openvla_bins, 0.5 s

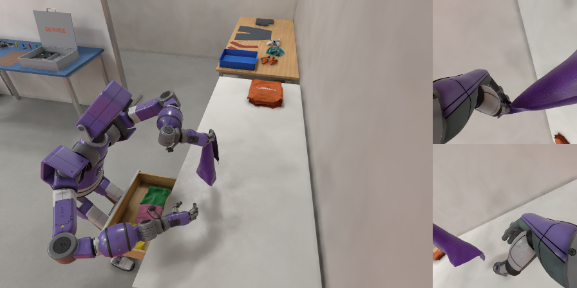R -135 283 1168, 19 -33 93, 98 15 -15, 50, tips 15 14 124, 21 79 125, 4 80 125, -13 80 121. L -33 -40 1217, 48 -31 82, -85 -39 36, 0, tips 12 -44 124, 22 -49 125, 8 -55 128, -12 -47 122. Base. Camera 1956, 2 -75 -66

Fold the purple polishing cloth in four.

130 126 132 130 132 131 133 128 128 128 128 128 128 128 128 128 128 128 128 129 126 131 143 116 101 0 128 128 128 128 128 128 128 128 128 128 128 128 128 128 128
